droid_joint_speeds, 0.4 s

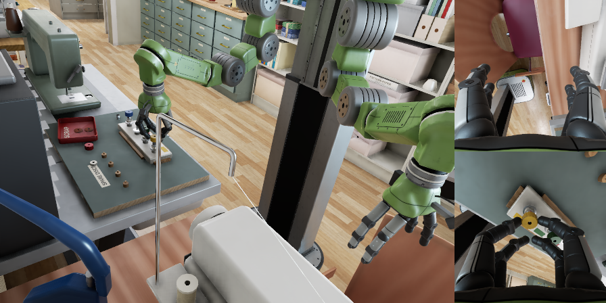R joints -7 -18 73 56 102 163 160, 457 -173 101, -11 -9 -99, 66 -75 0, 24, tips 18 -20 147, 18 20 147, -18 9 144, -18 -9 144. L joints 53 -17 92 41 113 156 -136, 333 527 181, 0 0 -100, 96 -28 0, 126, tips 18 74 147, 18 -74 147, -18 -74 147, -18 74 147. Torso joints 674. Base. Camera 904 660 625, -58 -63 -52, -78 61 12

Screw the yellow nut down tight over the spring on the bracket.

[-0.03, -0.15, 0.12, 0.01, 0.40, -0.58, -1.10, 0.77, 0.000, -0.006, 0.000, 0.000, 0.007, 0.001, 0.000, 0.022, 0.003, 0.000, -0.022, 0.003, 0.00, 0.00, -0.04, 0.04, 0.02, -0.02, 0.02, 0.00, 0.000, 0.000, 0.000, 0.000, 0.000, 0.000, 0.000, 0.000, 0.000, 0.000, 0.000, 0.000, 0.010, 0.000, 0.000, 0.000]
